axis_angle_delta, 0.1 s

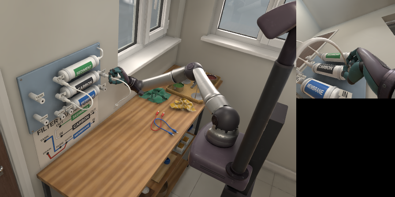R 703 10 417, 53 85 0, -1 0 100, 0, tips 18 36 104, 19 52 106, 6 45 63, -10 43 56, -22 42 51. Camera -39 939 1108, 38 -73 -57, -85 -51 9

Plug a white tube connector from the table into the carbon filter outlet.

position: 0.7 -0.1 0.0; rotation: -0.43 0.74 -0.51 0.2; thumb: 0.3 2.1 -1.2; index: 0.4 -1.8 -1.2; middle: 0.0 -0.1 0.0; ring: 0.0 0.0 0.0; little: 0.1 -0.1 0.1
